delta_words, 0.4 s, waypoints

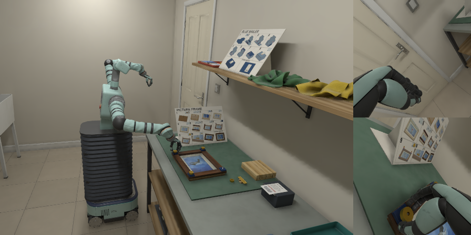R 28 738 1446, -1 100 -1, 79 1 61, 32, tips 12 17 104, 20 62 105, 5 62 105. L -253 479 2337, 1 100 0, -96 1 -27, 0, tips 12 -36 104, 20 -41 105, 6 -43 105. Base. Camera 1635, 2 33 95, 100 -5 0

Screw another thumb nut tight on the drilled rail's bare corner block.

R right 1 away 2 ccw 49 open 1t500500500i500500500m500500500 L right 1 near 1 tipaway 0t500497499i499502500m500502499 B500500500
